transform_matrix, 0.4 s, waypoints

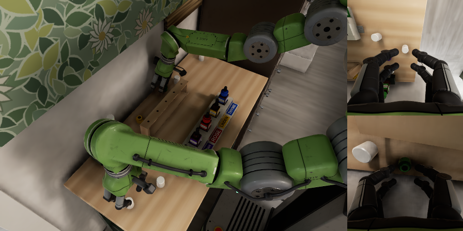R 657 -112 29, 22 4 -98, -18 98 0, 41, tips 19 -29 147, 18 29 146, -18 29 146, -18 -29 147. L 426 373 139, 0 0 -100, -1 100 0, 28, tips 18 22 147, 18 -22 147, -18 -22 147, -18 22 147. Base. Camera 208 511 763, 32 -53 -78, -84 -54 2
right matrix: -0.958 -0.184 0.218 0.657 -0.180 0.983 0.039 -0.112 -0.221 -0.002 -0.975 0.029; gripper: 0.041; thumb: 0.019 -0.029 0.147; index: 0.018 0.029 0.146; middle: -0.018 0.029 0.146; ring: -0.018 -0.029 0.147
left matrix: -1.000 -0.011 0.001 0.426 -0.011 1.000 -0.002 0.373 -0.001 -0.002 -1.000 0.139; gripper: 0.028; thumb: 0.018 0.022 0.147; index: 0.018 -0.022 0.147; middle: -0.018 -0.022 0.147; ring: -0.018 0.022 0.147
base: 0.000 0.000 0.000

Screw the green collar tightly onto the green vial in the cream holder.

right matrix: -0.958 -0.184 0.219 0.656 -0.180 0.983 0.039 -0.111 -0.223 -0.002 -0.975 0.019
left gripper: 0.027; ring: -0.018 0.021 0.147
